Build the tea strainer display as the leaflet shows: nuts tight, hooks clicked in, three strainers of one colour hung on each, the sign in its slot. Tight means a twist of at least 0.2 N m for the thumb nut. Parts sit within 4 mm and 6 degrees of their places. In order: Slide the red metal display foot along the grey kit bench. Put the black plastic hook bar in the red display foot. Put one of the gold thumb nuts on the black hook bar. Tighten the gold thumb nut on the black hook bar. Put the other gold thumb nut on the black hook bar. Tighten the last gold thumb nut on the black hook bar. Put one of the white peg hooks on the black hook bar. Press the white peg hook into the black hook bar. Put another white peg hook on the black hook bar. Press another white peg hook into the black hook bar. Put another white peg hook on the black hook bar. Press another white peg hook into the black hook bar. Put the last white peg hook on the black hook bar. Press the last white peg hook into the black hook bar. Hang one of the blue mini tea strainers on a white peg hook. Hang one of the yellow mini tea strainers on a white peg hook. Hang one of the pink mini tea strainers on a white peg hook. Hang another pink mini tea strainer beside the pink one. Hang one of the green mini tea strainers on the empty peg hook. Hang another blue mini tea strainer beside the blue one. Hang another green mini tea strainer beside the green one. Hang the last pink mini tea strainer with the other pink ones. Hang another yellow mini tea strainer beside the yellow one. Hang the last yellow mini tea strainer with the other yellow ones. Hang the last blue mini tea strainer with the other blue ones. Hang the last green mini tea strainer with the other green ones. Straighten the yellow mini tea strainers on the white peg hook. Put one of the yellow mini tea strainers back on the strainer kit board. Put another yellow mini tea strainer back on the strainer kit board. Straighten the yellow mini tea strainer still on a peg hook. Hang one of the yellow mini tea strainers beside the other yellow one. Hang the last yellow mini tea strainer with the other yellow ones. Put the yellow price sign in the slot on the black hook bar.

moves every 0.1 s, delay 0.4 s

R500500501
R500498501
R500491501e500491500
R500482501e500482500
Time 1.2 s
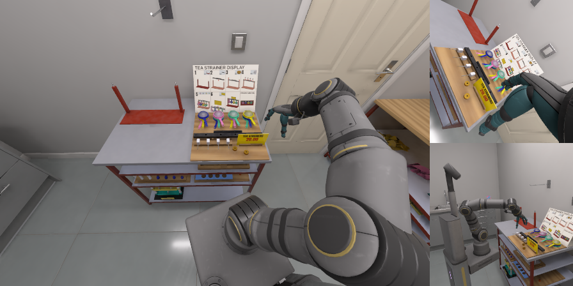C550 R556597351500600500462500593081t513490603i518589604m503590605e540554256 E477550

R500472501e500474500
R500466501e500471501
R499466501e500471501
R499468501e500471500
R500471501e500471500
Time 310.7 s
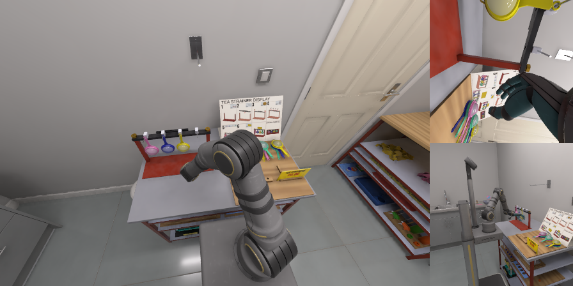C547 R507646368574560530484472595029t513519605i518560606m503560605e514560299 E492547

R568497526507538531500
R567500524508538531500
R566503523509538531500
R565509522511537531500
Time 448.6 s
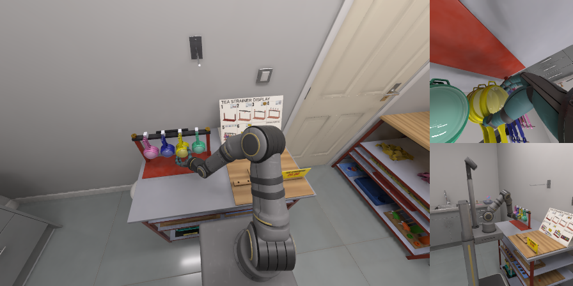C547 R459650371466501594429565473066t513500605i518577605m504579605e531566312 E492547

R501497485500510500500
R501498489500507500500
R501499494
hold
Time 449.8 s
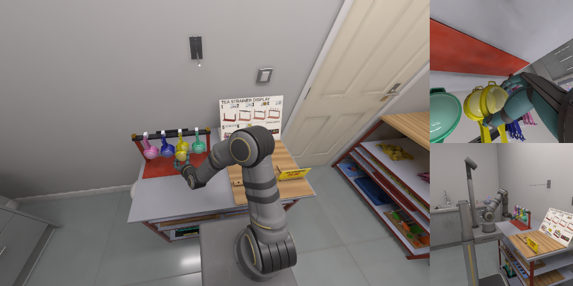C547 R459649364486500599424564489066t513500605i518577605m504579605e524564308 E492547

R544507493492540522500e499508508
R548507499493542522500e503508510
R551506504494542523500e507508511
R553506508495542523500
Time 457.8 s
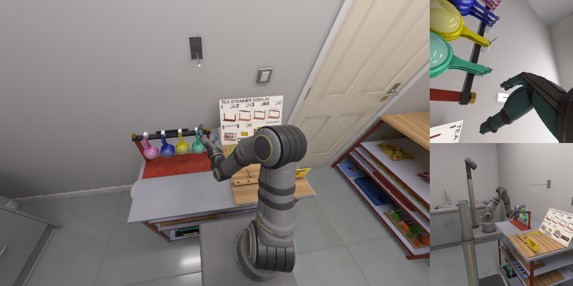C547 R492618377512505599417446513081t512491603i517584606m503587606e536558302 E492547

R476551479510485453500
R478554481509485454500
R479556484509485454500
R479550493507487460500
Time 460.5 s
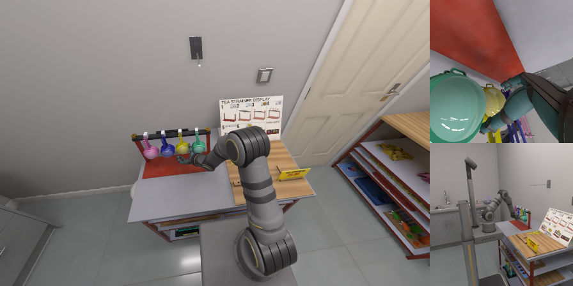C547 R459652377451499587439572467081t512491603i517585605m503587606e521565309 E492547

Rt500509501i500497500m500496500
Ri500498500m500496500
Rt500506500m500496500
Rt500501500m500496500
Ri501507498m500496500
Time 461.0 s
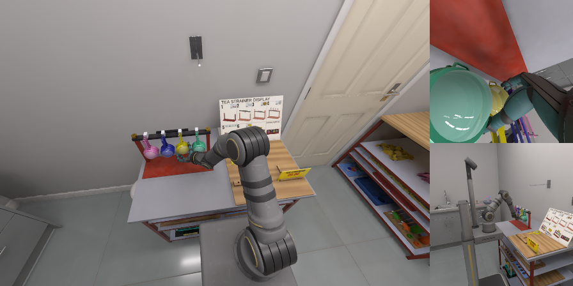C547 R458652379452499587439572466081t512492604i517585606m503587605e522566310 E492547

Rm500495500
Rm500495500
Rm500495500
Rt500506501i500501500m500501500
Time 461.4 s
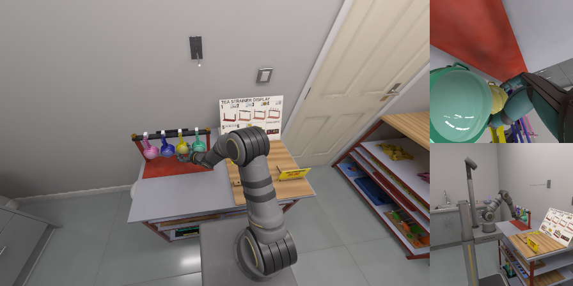C547 R458652379452499587439572467069t512499604i517580607m503582605e522566310 E492547

Rt500511501i500497501m500499500
Rt500513501i500496501
Rt500510500m500496500
hold
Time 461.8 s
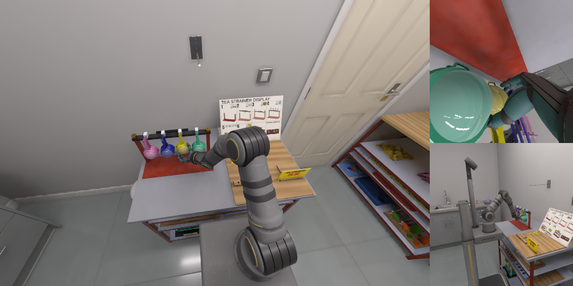C547 R458652379452499587439572467070t513498604i518585606m503578605e522566310 E492547

Rm501494500
hold
hold
R501500498500502500500
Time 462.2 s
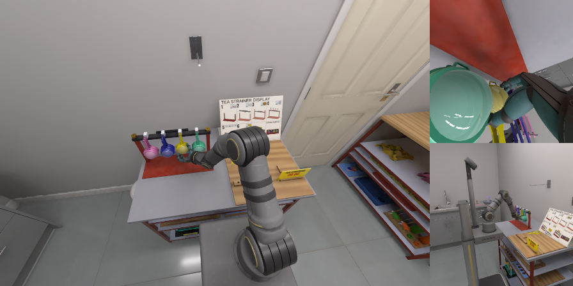C547 R458652379452499587439572467066t512503605i518582606m503580605e522566310 E492547

R501499496500504500500
R500498495500506500500
R499498495500507500500
R499498495500508500500
R499498495500508500500
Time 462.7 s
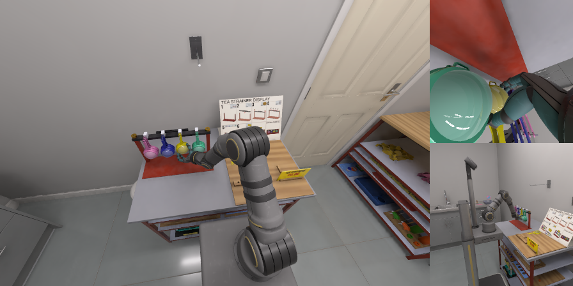C547 R458652379452499588439572467066t512502604i518582606m503580605e522566310 E492547

R500498494500509500500
R500498494500509500500
R500498494500510500500
R500498493500510500500
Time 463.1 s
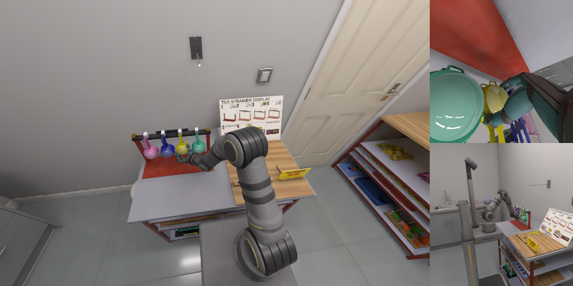C547 R458651377458499591436572471066t513502604i518582606m504580605e520565308 E492547

R499498492500511500500
R500498491500511500500
R501497487500511500500
R502497482500510500500
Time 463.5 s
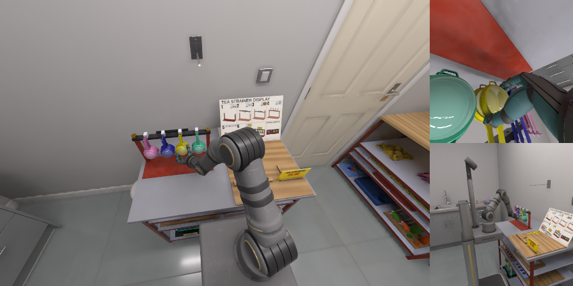C547 R458651375467499594434572477066t513503604i518582606m504580605e517564305 E492547

R502496477500508500500
R502496476500506500500
R502497482
R502498490500502500500
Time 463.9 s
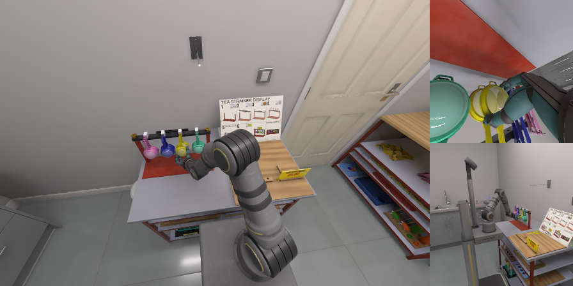C547 R458650373478499598432572485066t513503604i518582606m504580605e513563302 E492547

hold
hold
hold
R502500490
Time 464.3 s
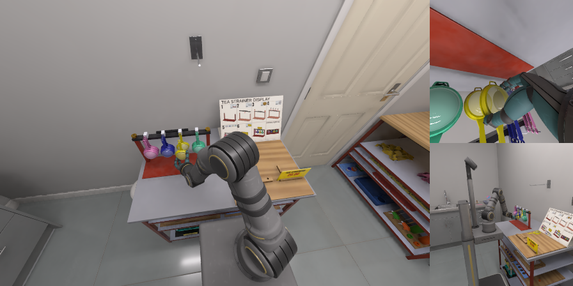C547 R459649366485499599431572490066t513503604i518582606m504580605e511560297 E492547

R505500480499502501500
R512500471497510506500
R521501469495521513500
R530502475493531519500
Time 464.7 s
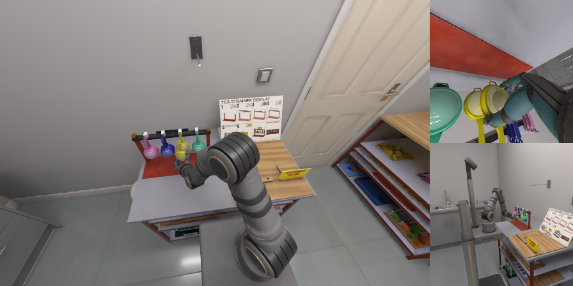C547 R459649365486499599431572491066t513503604i518582606m504580605e511560296 E492547

R538503483492538522500
R544502493493542523500
R548502498493543524500
R550501504495544525500
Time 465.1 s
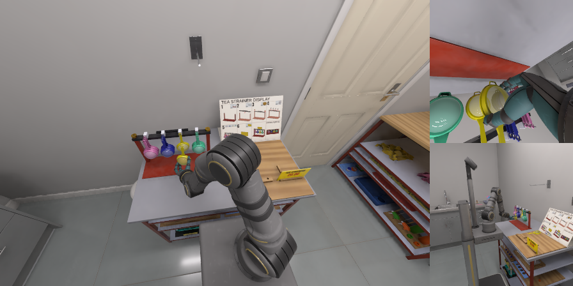C547 R463649356498502600425566497066t513503604i518582606m504580605e511558293 E492547

R552501508496543526500
R553500514497543527500
R555499519498543528500
R555498523500542528500
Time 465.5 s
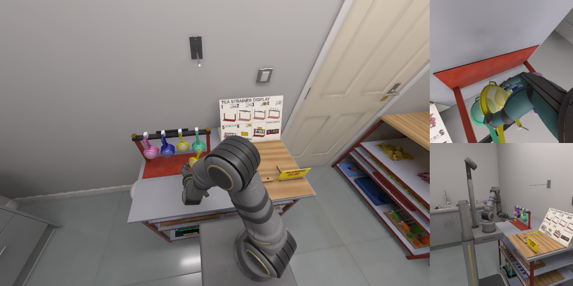C547 R478651353539515591416547528066t513503604i518582606m504580605e510557291 E492547

R555498527501542528500
R555498531502542529500
R555498534503541529500
R556498537504541529500
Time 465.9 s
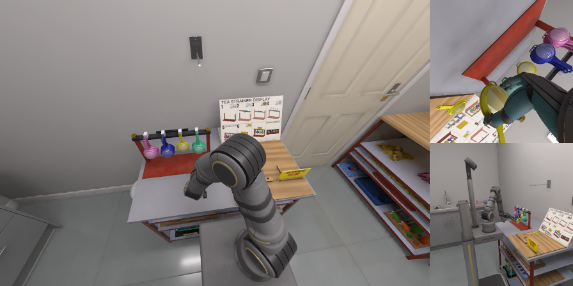C547 R496651356568534565427525564066t513503604i518582606m504580605e513557292 E492547

R557498539505540529500e521503516
R557499541506540530500
R558500541507539531500
R558501541508538531500
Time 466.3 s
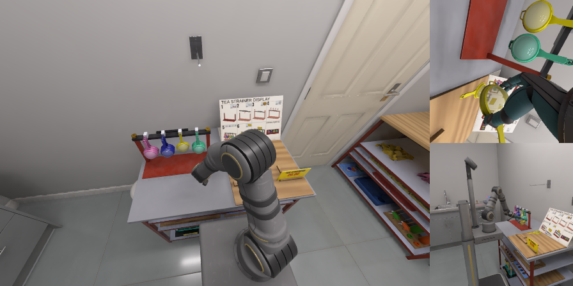C547 R513652365576556532459505591066t513503604i518582606m504580605e518556294 E492547

R558503540509537531500
R557505539511537531500
R556509537512536532500
R553516535513535531500
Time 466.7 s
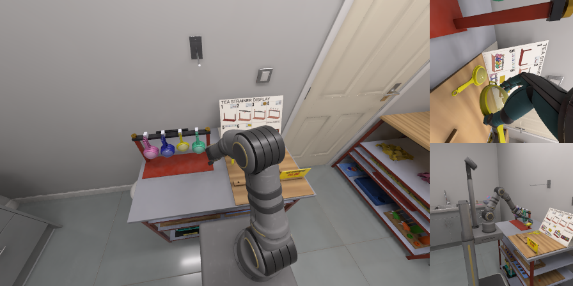C547 R530652376562578505502492600066t513503604i518582606m504580605e524557300 E492547

R549524532513531528500
R536532524510523521500
R522538514507514512500
R509537506
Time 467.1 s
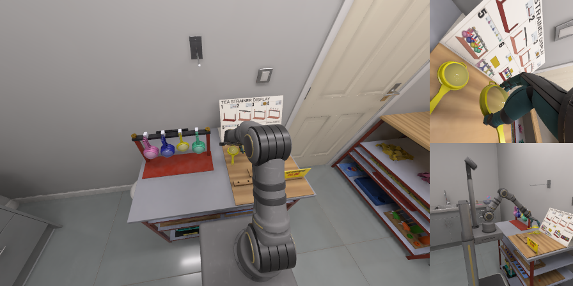C547 R547655388531595495545490589066t513503604i518582606m504580605e531561306 E492547

R503533502
R501522500
R500511500
hold
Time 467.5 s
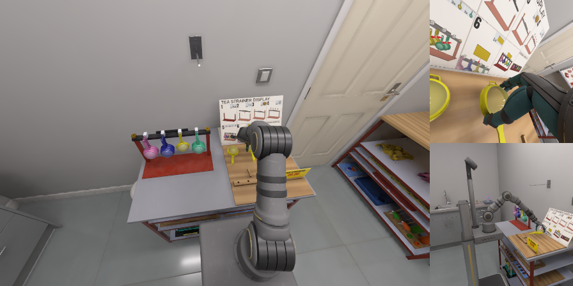C547 R557665396509600500567494574066t513503604i518582606m504580605e538568314 E492547

hold
R500500500
hold
R500500500500500501500
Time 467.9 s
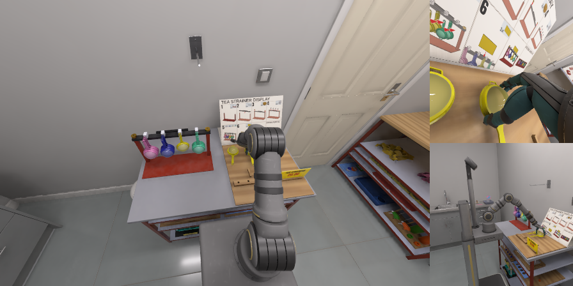C547 R557672396508600501568494573066t513503604i518582606m504580605e537572318 E492547

hold
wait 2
R500506500500500499500
R500512500
R500516499
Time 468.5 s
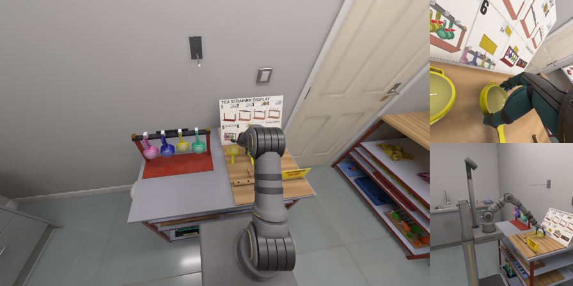C547 R557672396508600501568494573066t513503604i518582606m504580605e537573318 E492547

R500515500
R500510499
hold
Rt499509501i500497501m500493500
hold
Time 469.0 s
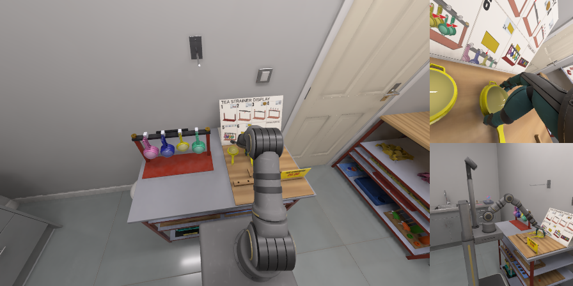C547 R557675396508600501568494573066t513503604i518582606m504580605e536574319 E492547

hold
hold
R500500500
hold
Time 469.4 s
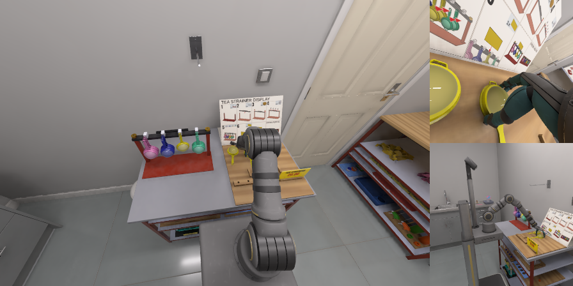C547 R557677396508600501568494573066t513503604i518582606m504580605e536575320 E492547

hold
hold
R500500500500500500500
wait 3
Rt499506500i500498500m500495500
Rt500502500i500499500m500499500
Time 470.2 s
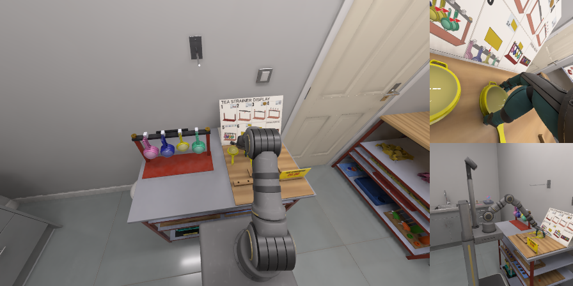C547 R557677396508600501568494573066t512503605i518582607m503580605e536575320 E492547

Rt500499500i500501500m500501500
Rt500499500i500502499m500502500
Rt500499500i500503499m500503500
Rt500498500m500503500
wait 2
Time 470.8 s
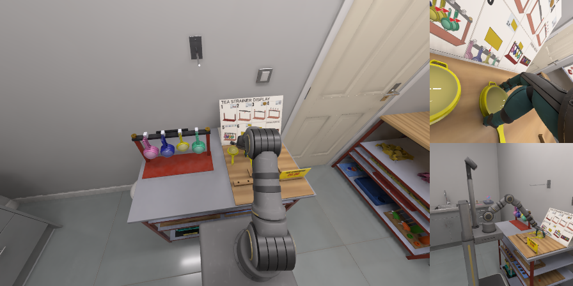C547 R557677396508600501568494573067t512501605i518581607m503580606e536575320 E492547

Ri500504499
hold
hold
Rt500496500i500504499m500502500
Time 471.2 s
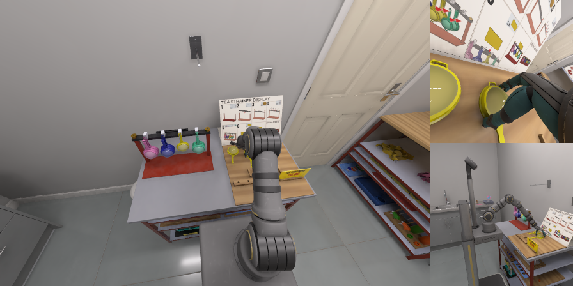C547 R557677396508600501568494573071t512498605i518581607m503584606e536575320 E492547

Ri500502499
Ri500501500
R501497500t501497499i500501500m500502500
R500489500t501497499m500502500
R499479499500499499500
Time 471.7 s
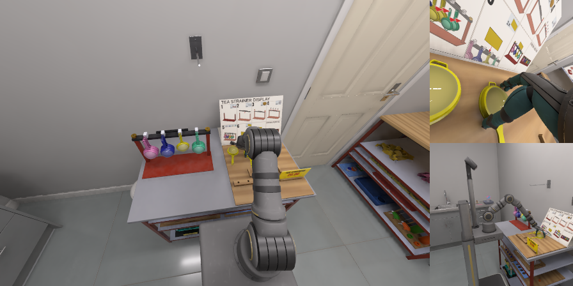C547 R557677396508600501568494573076t512496605i518585605m503585606e536575320 E492547

R495466497500498498500
R490458494498494495500t500499500i500501500
R480461486494486488500
R471471478490477480500
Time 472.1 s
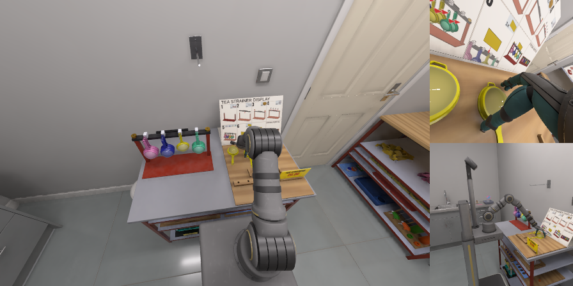C547 R557676396508600501568494573081t513493604i518586605m503587606e536575319 E492547

R463484471487470473500
R460494468487466469500
R459501467487464467500
R458505467488463467500
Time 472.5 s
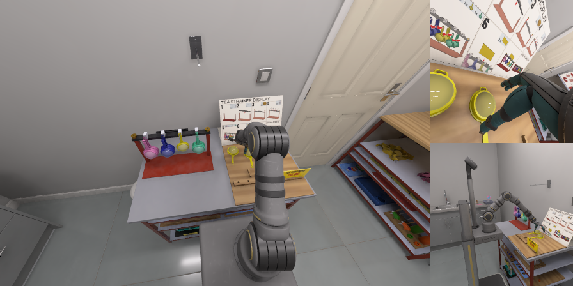C547 R553664393516599499561491579081t513491604i518587605m503587606e536568314 E492547

R457507466489462468500
R457509464490462469500
R457510464491461470500
R457511464492460471500
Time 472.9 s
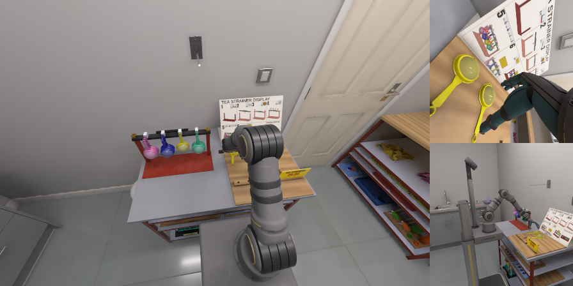C547 R542661383548588497525489596081t513491604i518587605m503587606e529563308 E492547

R456511465493459471500
R455510467494458472500
R454508470496458472500
R453506474497458473500
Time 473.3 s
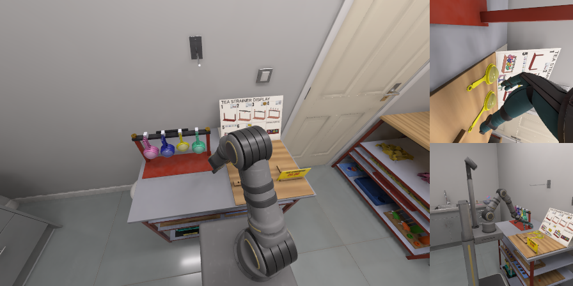C547 R529663373572567515481499598081t513491604i518587605m503587606e521562305 E492547

R451503479499458473500
R450501483500457474500
R447498488502457475500
R446495491504456476500
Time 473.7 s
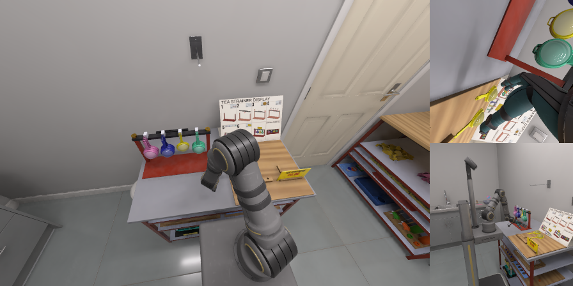C547 R515665364576545546442517580081t513491604i518587605m503587606e514563303 E492547

R444491495507456477500
R444487497509455478500
R446483499510455480500
R449481502512455481500
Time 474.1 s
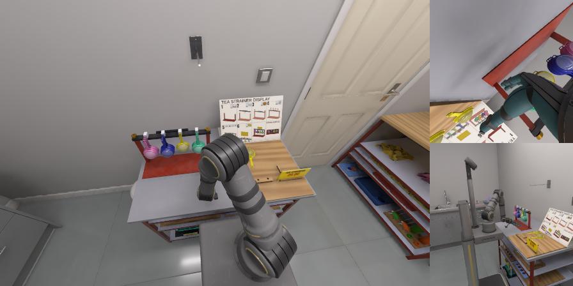C547 R498665359557525578420537546081t513491604i518587605m503587606e507564300 E492547

R453479506513456481500
R458479512513460482500
R467483522510470486500
R476487531507480491500
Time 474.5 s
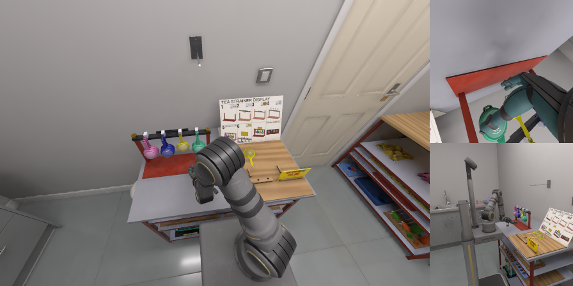C547 R479661359517508598417555510081t513491604i518587605m503587606e505564297 E492547

R484492534
R489495531
R494498521
R498499511
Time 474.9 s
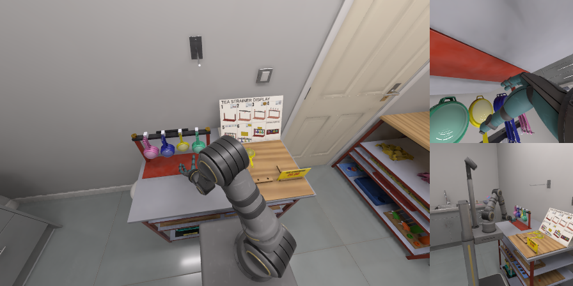C547 R465654363477496597429569486081t513491604i518587605m503587606e507563296 E492547

R501499504500500500500
R501499501
hold
hold
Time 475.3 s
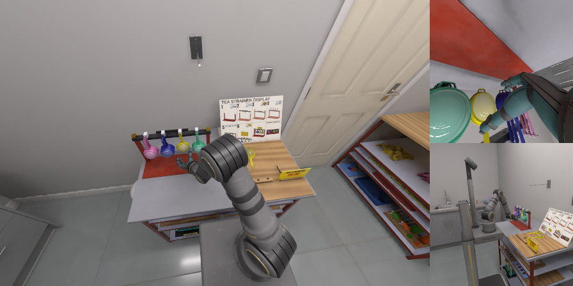C547 R461653371471494595432571483081t513491604i518587605m503587606e507564299 E492547

hold
R499500507
R497500514501500499500
R495499520
R494499521
R495498519
R496499517
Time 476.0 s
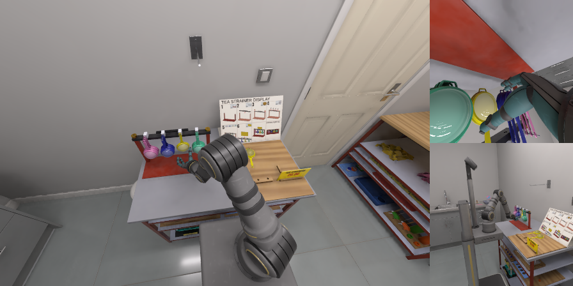C547 R460653372471494595432571483081t513491604i518587605m503587606e507565300 E492547

R497499515
R497499514
R498499509
R499499505
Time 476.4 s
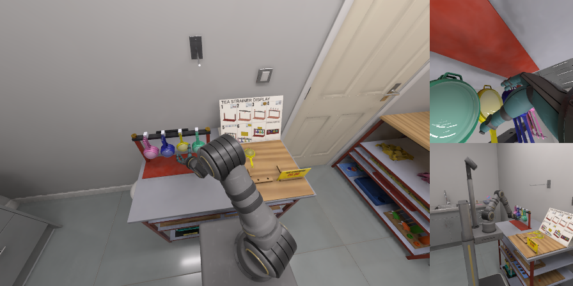C547 R459653378471493595433572484081t513491604i518587605m503587606e506567302 E492547

hold
Rt500503501i500497501m500498500
Rt500505501i500495501m500496500
Ri500495500
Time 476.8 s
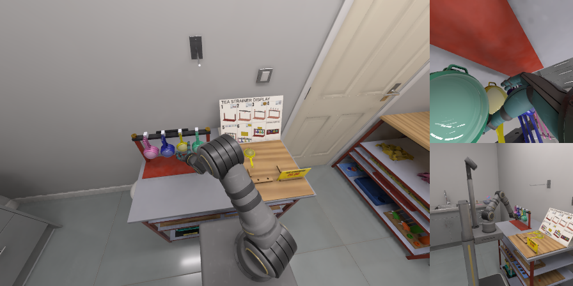C547 R457652383471494595433572484081t513491604i518587605m503587606e506568303 E492547

Rt500505500m500496500
Ri500498500m500496500
Rt500503500i500496500m500496500
Rt500503500i500495500m500496500
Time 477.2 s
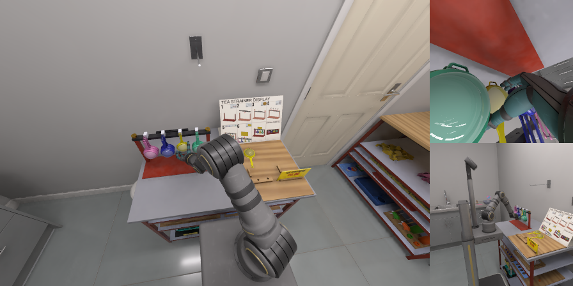C547 R457652383471494595433572484077t513495605i518583606m503585606e506568304 E492547

Rt500504500i500497500m500495500
Rt500499500i500502500
Rm500499500
Rt500504500i500496500
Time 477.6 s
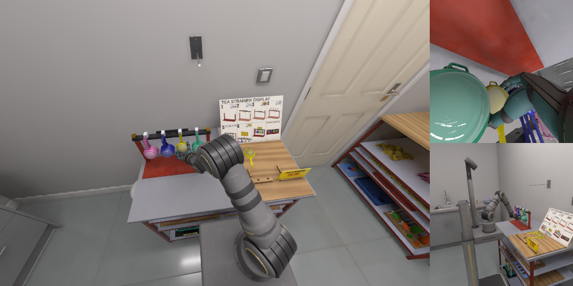C547 R457652383471494595433572484069t513499605i518579606m503580605e506568304 E492547

Rt500511501i500493500m500499500
Rt500512501i499492501m500498500
Rm500496500
Ri499493501
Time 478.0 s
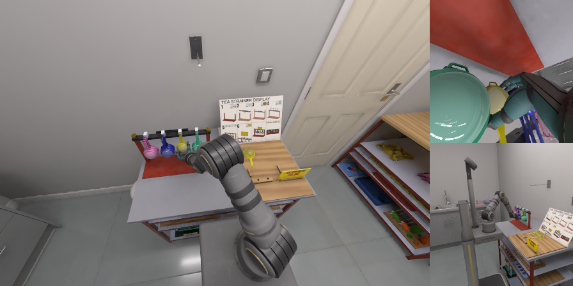C547 R457652383471494595433572484069t513497605i518580606m503578606e506568304 E492547

hold
Ri500493500
hold
hold
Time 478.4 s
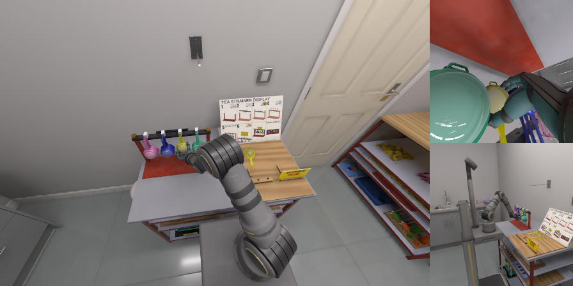C547 R457652383471494595433572484065t513500605i517578606m503578606e506568304 E492547

R501499500499501500500
R500499499499502500500
R500498499499503500500
R500498499500504500500
R501498499500505500500
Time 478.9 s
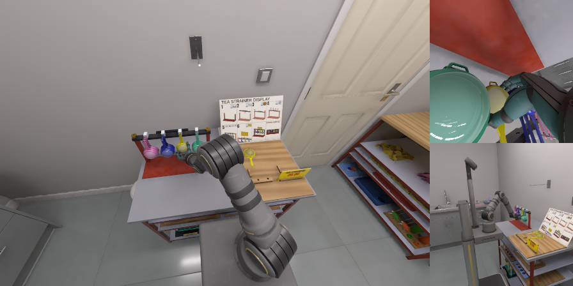C547 R457652383471494595433572484065t513500605i518578606m503578606e506568304 E492547

R501499499500505500500
R500499498499504500500
R500499498499504500500
R500499498499504500500
